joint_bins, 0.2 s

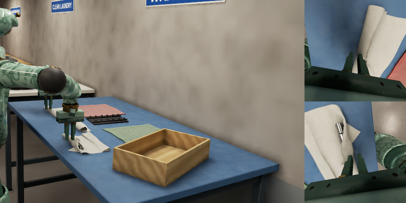R joints 112 70 -118 133 -126 89 -52, 368 -289 37, 0 0 -100, -100 0 0, 14. L joints 76 65 -73 118 112 -108 -4, 439 304 40, 1 0 -100, 100 0 1, 14. Torso joints 258. Base. Camera -99 -1630 496, 54 82 -20, 84 -54 6

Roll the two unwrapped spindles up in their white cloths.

128 128 128 128 128 128 128 33 126 128 128 128 126 130 127 32 128 128 128 128
